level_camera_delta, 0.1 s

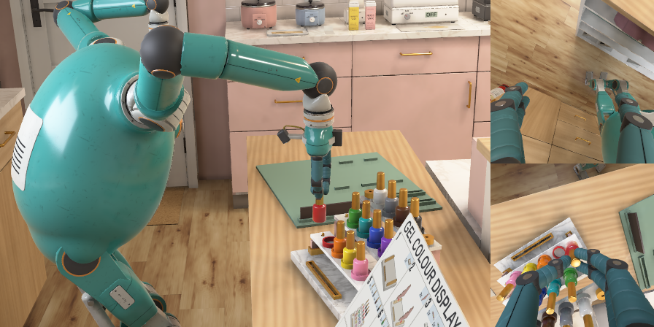R 129 581 1417, 1 100 8, 19 -8 98, 4, tips 0 -10 145, 12 11 146, -12 12 146. L -273 532 2223, 0 100 0, 42 0 -91, 126, tips 0 75 145, 12 -74 147, -12 -74 147. Base. Camera 750, -1 34 94, 100 4 0

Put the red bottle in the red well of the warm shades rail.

R517508469499504500496t500508496i500494498m500493498 L500500500 B500500500
